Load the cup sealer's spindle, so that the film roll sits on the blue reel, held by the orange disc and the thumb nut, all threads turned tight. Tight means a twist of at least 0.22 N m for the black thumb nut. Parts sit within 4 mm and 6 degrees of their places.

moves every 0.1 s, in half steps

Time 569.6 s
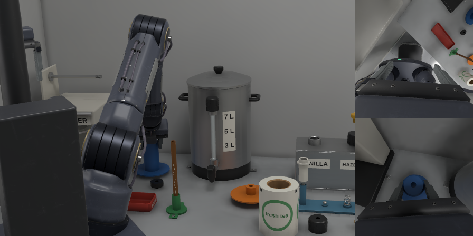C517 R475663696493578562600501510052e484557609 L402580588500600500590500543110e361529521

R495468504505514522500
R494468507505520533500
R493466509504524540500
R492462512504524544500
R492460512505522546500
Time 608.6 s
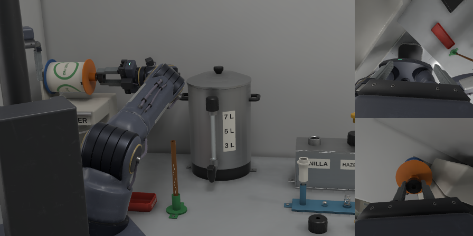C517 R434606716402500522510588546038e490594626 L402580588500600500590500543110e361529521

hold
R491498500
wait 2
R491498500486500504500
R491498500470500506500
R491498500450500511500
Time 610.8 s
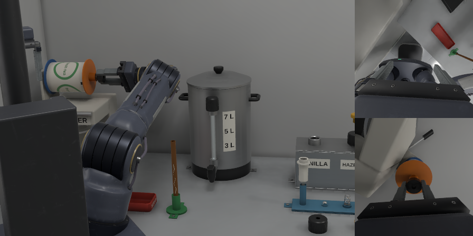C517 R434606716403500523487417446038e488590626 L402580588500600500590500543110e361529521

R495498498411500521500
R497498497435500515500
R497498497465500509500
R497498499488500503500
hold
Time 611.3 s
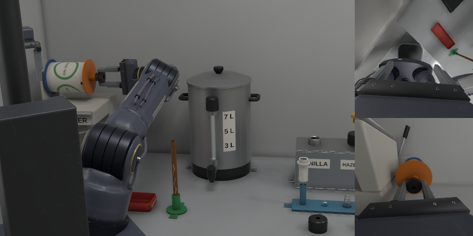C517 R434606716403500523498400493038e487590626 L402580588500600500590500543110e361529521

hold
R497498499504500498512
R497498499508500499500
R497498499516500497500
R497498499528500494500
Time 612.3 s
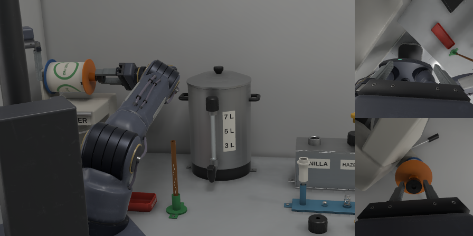C517 R434606716403500523481443420050e488591626 L402580588500600500590500543110e361529521

R498496496609500474500
R498498496610500476500
R500498496610500476500
R498498496607500475500
R498496496609500474500
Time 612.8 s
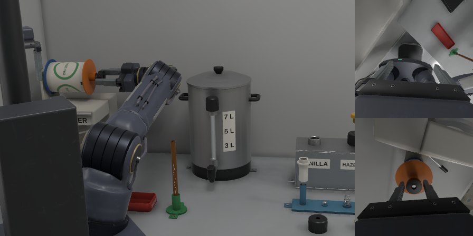C517 R434606716403500523479543412050e489591626 L402580588500600500590500543110e361529521

R498498496609500474500
R501498497607500475500
R500498496609500474500
R498498496609500474500
R498498496609500474500
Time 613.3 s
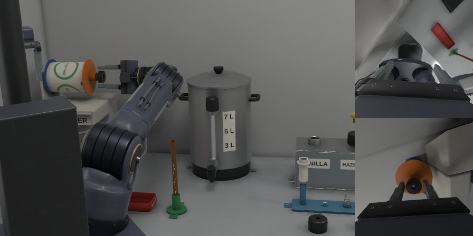C517 R434606716403500522498600493050e490593626 L402580588500600500590500543110e361529521

R498498496609500474500
R498498496610500476500
R498498496610500476500
R498498496609500474500
R498496496607500475500
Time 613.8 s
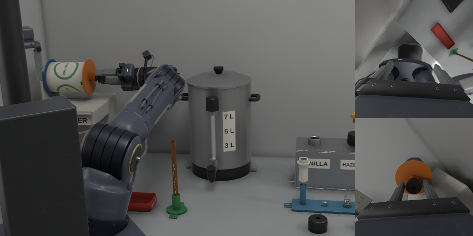C517 R434606716402500522518555581050e491594626 L402580588500600500590500543110e361529521

R500496496607500475500
R500498496609500474500
R498496496607500475500
R498498496609500474500
R498498496607500475500e498500501
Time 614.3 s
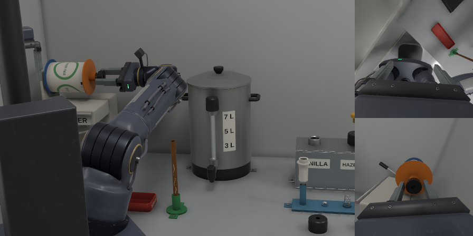C517 R434606716402500522519455587050e492595626 L402580588500600500590500543110e361529521

R499498498603500477500
R498496496588500481500
R498498496566500487500
R498498496535502491500
hold
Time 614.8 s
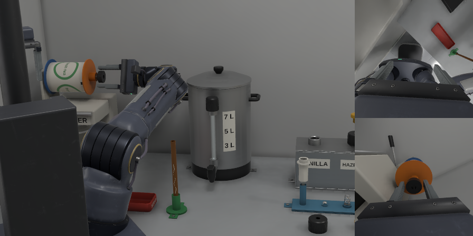C517 R434607716403500522508408538050e493595625 L402580588500600500590500543110e361529521

R501496497502500499500
hold
R498498496
hold
hold
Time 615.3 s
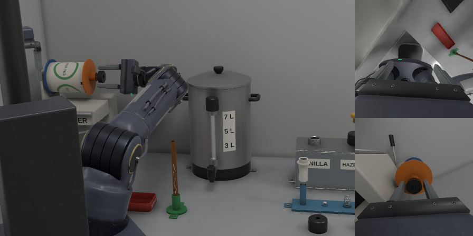C517 R434606716403500522508408537050e493595625 L402580588500600500590500543110e361529521

R499496498496500502483
R498498496492500501500
R498498496485500505500
R500498496473500507500
R498498496440500513500
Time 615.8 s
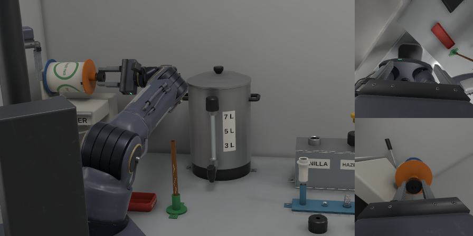C517 R434606716403500522513417554039e493595625 L402580588500600500590500543110e361529521

R498498496408500520500
R498498496397500523500
R498496496393498525500
R498496496389498524500
R498496496393500525500
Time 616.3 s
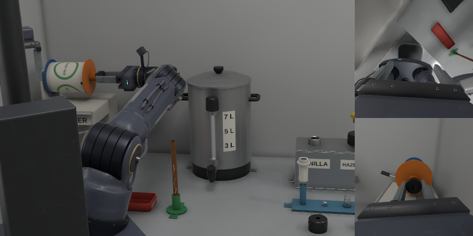C517 R434606716403500522522503597039e491594626 L402580588500600500590500543110e361529521

R498496496391500526500
R498496496391498526500
R499496498391500526500
R499496498393500525500
R499496498391500526500
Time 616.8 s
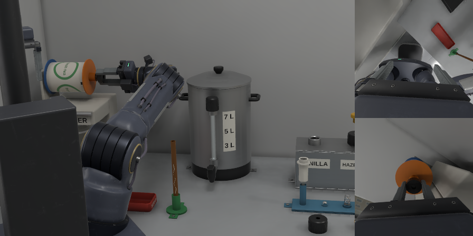C517 R434606716403500522511588546039e490593626 L402580588500600500590500543110e361529521

R499496498389500526500
R499496498389500526500
R499498498391500526500
R499498498391500526500
R499498498391500526500
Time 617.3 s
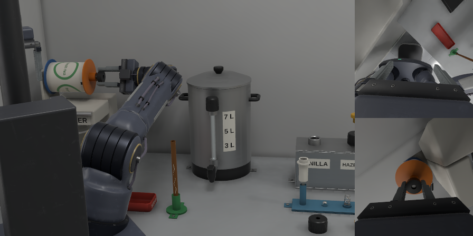C517 R433606716403500522488585448039e489592626 L402580588500600500590500543110e361529521

R499498498389500526500
R499498498391500526500
R499498498393500525500
R499498498393500525500
R499498498391500526500
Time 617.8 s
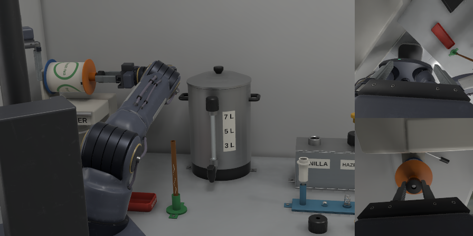C517 R433606716403500522478495403039e488591626 L402580588500600500590500543110e361529521

R499498498391500526500
R499498498393500525500
R499498498391500526500
R498498496389500526500
R498498496397500523500
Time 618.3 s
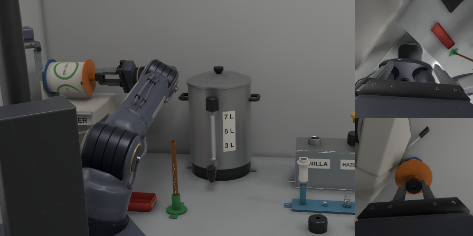C517 R433606716403500523490411456039e487590626 L402580588500600500590500543110e361529521

R498498496413500520500
R498498496437500515500
R500498496465500509500
R500498496488500503500
hold
hold
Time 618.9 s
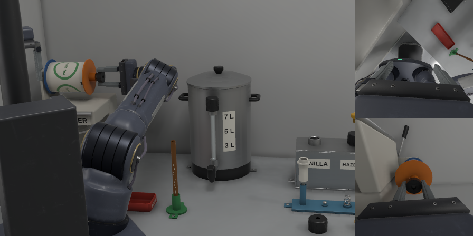C517 R433606716403500523499400494039e487590626 L402580588500600500590500543110e361529521

R498498496504500498512
R498498496508500499500
R498498496516500497500
R500498496527500493500
R500498496561500484500
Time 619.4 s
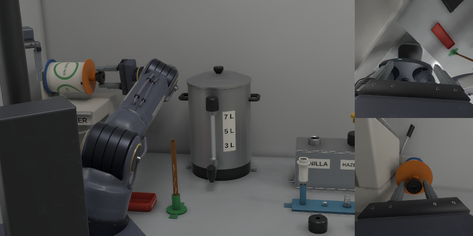C517 R434607716403501523494403476051e487590626 L402580588500600500590500543110e361529521

R499496498592500480500
R499496498603500477500
R498498496610500476500
R498496496610500476500
R498498496611500474500
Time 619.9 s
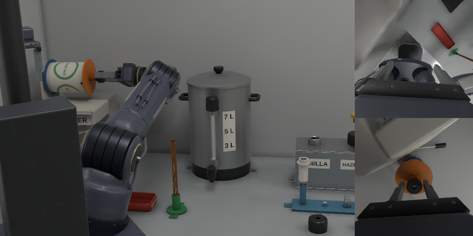C517 R433607717403500523478471407051e488591626 L402580588500600500590500543110e361529521

R498496496609500474500
R498496496607500475500
R498498496609500474500
R500498496609500474500e496502502
R500498496611500476500
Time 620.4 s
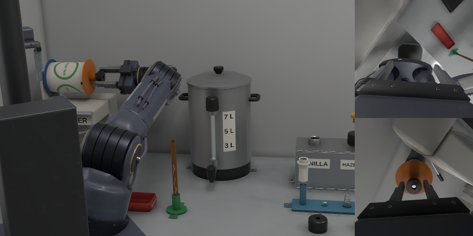C517 R434607716403500523483568429051e489592626 L402580588500600500590500543110e361529521

R498496496609500474500
R498496496609500474500
R498496496607500475500
R498498496609500474500
R498498496607500475500
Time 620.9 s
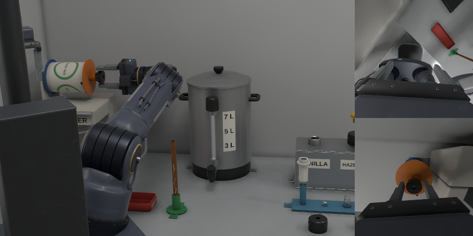C517 R433606716403500522505597522051e489593626 L402580588500600500590500543110e361529521

R498498496607500475500
R498498496609500474500
R498498496609500474500
R498498496611500476500
R498498496610500476500
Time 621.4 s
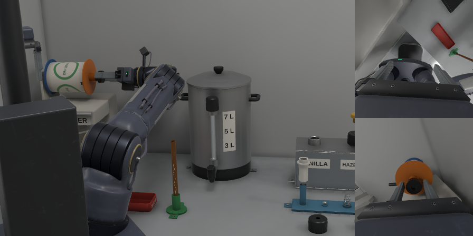C517 R433606716402500522521528594051e491594626 L402580588500600500590500543110e361529521

R500498496607500475500
R500498496609500474500
R498498496609500474500
R499496498607500475500
R499496498607502475500
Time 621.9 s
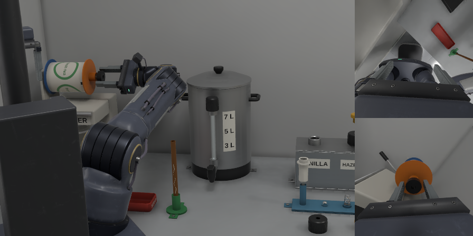C517 R434606717402500522516431571051e492595626 L402580588500600500590500543110e361529521

R498498496587500480500
R498498496563500485500
R498498496534500494500
hold
R498496496502500499500
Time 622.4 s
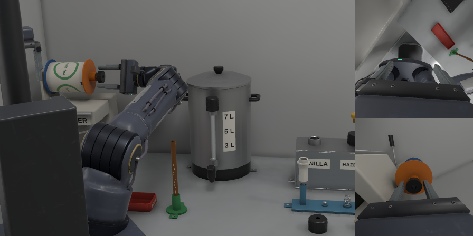C517 R433606716402500522509408538051e493596626 L402580588500600500590500543110e361529521

hold
hold
R500498496
R500498496498500501482
R498498496494500502500
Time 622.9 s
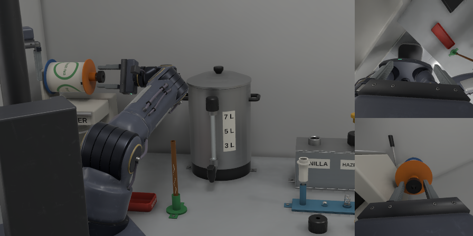C517 R433606716403500522509408539051e493596625 L402580588500600500590500543110e361529521

R498498496488500503500
R499498498482500504500
R499496498458500509500
R498496496423500518500
R498496496400500522500
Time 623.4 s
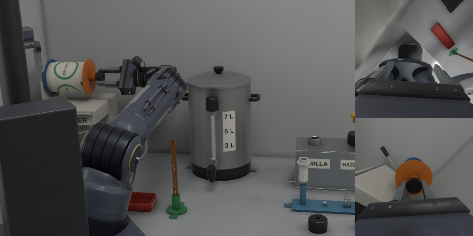C517 R433606716403500522517436575039e492595626 L402580588500600500590500543110e361529521

R498496496393500525500
R498496496393500525500
R498496496391500526500
R498496496393500525500
R498496496391500526500
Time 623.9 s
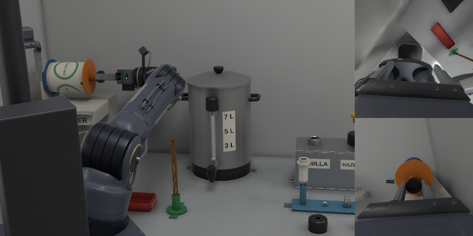C517 R433607716403500522521534592039e491594626 L402580588500600500590500543110e361529521

R499496498393500525500
R499496498391498526500
R499496498391500526500
R499496498391500526500
R499496498393500525500
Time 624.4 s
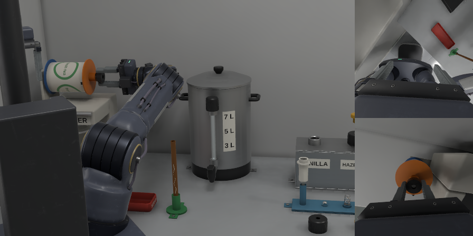C517 R433606716402500522504599516039e490593626 L402580588500600500590500543110e361529521

R499496498393500525500
R499498498391500526500
R499498498391500526500
R499498498391500526500
R499498498393500525500
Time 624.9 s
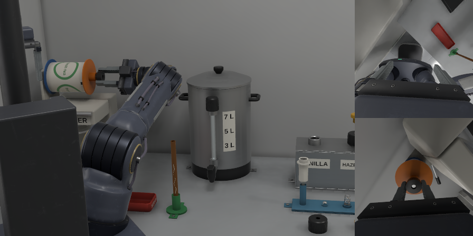C517 R433606716403500522482563425039e489592626 L402580588500600500590500543110e361529521

R499498498391500526500
R499498498391500526500
R499498498390500524500
R499498498391500526500
R499498498393500525500
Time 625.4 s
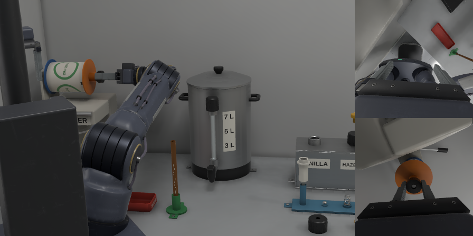C517 R433606717403500523479464409039e488591626 L402580588500600500590500543110e361529521

R498498496391500526500
R498498496393500525500
R498498496393498525500
R498498496405500522500
R498498496425500517500
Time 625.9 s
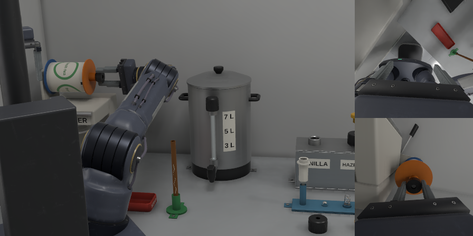C517 R433606717403500523495402479039e487590626 L402580588500600500590500543110e361529521

R498498496453500512500
R498498496478500505500
hold
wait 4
R498498494
hold
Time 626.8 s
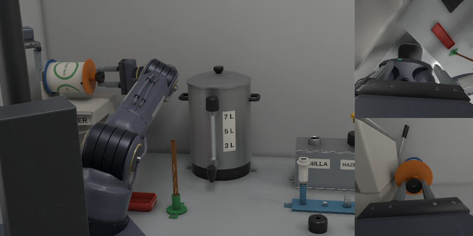C517 R433606717403500523498400494039e487590626 L402580588500600500590500543110e361529521

hold
hold
R498498494504500500511
R498498494508500499500
R498498494515498495500
R498498494530498494500
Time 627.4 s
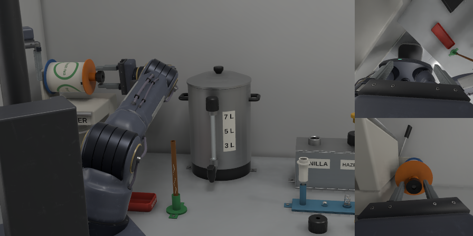C517 R433606716402501522496401485050e487590626 L402580588500600500590500543110e361529521

R498498496560500487500
R501498497592502480500
R501496497605500476500
R498496496609500474500e495502504
R498498496610500476500
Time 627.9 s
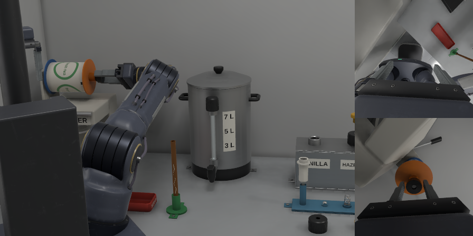C517 R433606716403500523480452415050e487590626 L402580588500600500590500543110e361529521

R498496496607500475500
R500498496609500474500
R498496496611500476500
R498498496607500475500
R498498496607500475500
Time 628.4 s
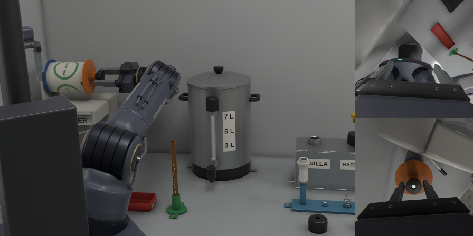C517 R433606716403500523481551417050e488591626 L402580588500600500590500543110e361529521

R498496496609500474500
R498498496611500474500
R500498496609500474500
R500498496608500477500
R498498496610500476500
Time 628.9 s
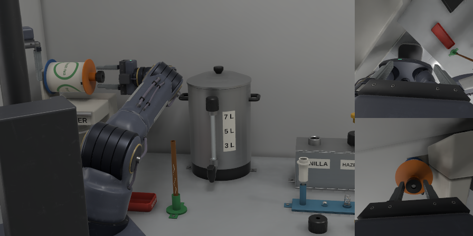C517 R433606716402499522500600502050e490592626 L402580588500600500590500543110e361529521

R498498496607500475500
R498496496611500474500
R498498496609500474500
R499498498609500474500
R499498498609500474500
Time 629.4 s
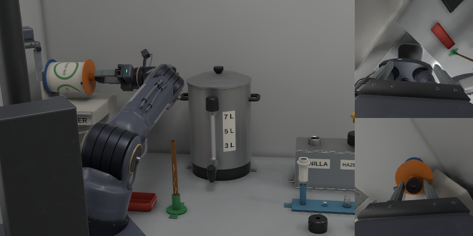C517 R433606716402500522519548586050e490594626 L402580588500600500590500543110e361529521

R498498496611500476500
R498498496610500476500
R500496496607500475500
R500496496609502474500
R498498496607502475500
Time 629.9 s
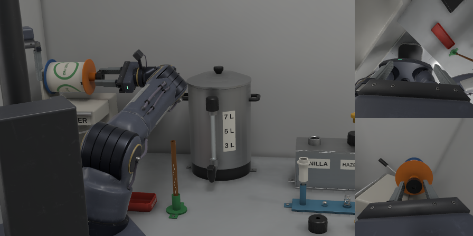C517 R433606716403500522519447583050e492595625 L402580588500600500590500543110e361529521

R498498496605500476500
R498498496587500480500
R498496496565500485500
R498496496536500493500
R499498498512500497500
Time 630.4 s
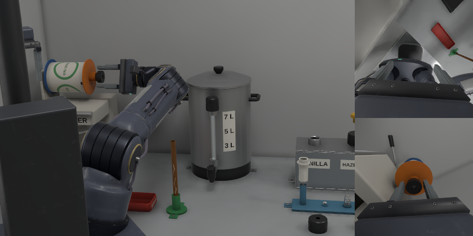C517 R433606716403500522509408538050e493596625 L402580588500600500590500543110e361529521

hold
hold
R500498496496500502483
R500498496492500501500
R498498496485500505500
